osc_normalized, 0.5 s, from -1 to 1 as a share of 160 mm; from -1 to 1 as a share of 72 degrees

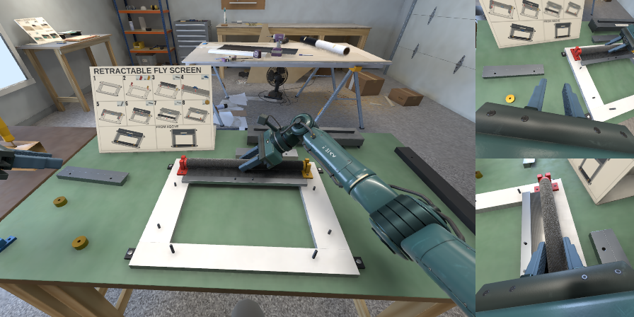R 616 4 44, 5 76 -64, 100 0 8, 31. L 424 396 193, 69 -33 -65, -42 -91 1, 30. Base. Head 2 38. Camera 116 3 448, 79 3 -61, 4 -100 0

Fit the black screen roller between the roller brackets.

[-0.006, -0.013, 0.013, 0.002, -0.001, 0.000, 0.20, -0.113, 0.163, 0.032, 0.007, 0.007, 0.021, 0.39, 0.000, 0.000, 0.000, 0.000, 0.000]
